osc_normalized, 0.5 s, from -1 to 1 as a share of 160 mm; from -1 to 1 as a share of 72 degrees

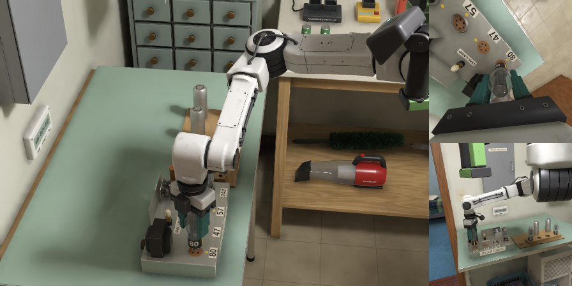R 865 83 132, 0 -1 -100, -69 73 0, 43. Base. Camera 943 1233 1270, -9 -79 -61, -99 12 -1

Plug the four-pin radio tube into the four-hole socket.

[-0.003, -0.003, -0.077, 0.000, 0.000, -0.004, 0.29, 0.000, 0.000, 0.000]
